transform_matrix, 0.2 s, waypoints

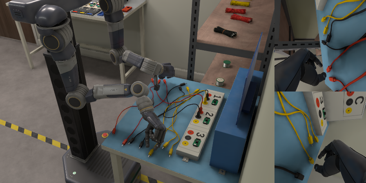R 509 -255 38, -1 -67 -75, 100 -1 -1, 8, tips 15 30 125, 15 63 126, 6 43 74, -10 40 66, -21 39 59. L 368 232 38, -40 54 -74, -81 -59 0, 9, tips 15 -30 124, 15 -64 126, 6 -44 74, -10 -40 66, -21 -39 60. Base. Camera 850 -964 896, -39 70 -59, 89 45 -5
right matrix: 0.006 1.000 -0.014 0.509 0.746 -0.014 -0.665 -0.255 -0.665 -0.006 -0.746 0.038; gripper: 0.008; thumb: 0.015 0.030 0.125; index: 0.015 0.063 0.126; middle: 0.006 0.043 0.074; ring: -0.010 0.040 0.066; little: -0.021 0.039 0.059
left matrix: 0.438 -0.807 -0.397 0.368 -0.598 -0.591 0.542 0.232 -0.672 0.000 -0.741 0.038; gripper: 0.009; thumb: 0.015 -0.030 0.124; index: 0.015 -0.064 0.126; middle: 0.006 -0.044 0.074; ring: -0.010 -0.040 0.066; little: -0.021 -0.039 0.060
base: 0.000 0.000 0.000

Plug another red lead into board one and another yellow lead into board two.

right matrix: 0.007 1.000 -0.014 0.509 0.748 -0.015 -0.664 -0.255 -0.664 -0.006 -0.748 0.013; gripper: 0.007; thumb: 0.015 0.031 0.125; index: 0.016 0.063 0.126
left matrix: 0.438 -0.807 -0.397 0.368 -0.599 -0.591 0.541 0.232 -0.671 0.001 -0.742 0.013; gripper: 0.010; little: -0.021 -0.039 0.059
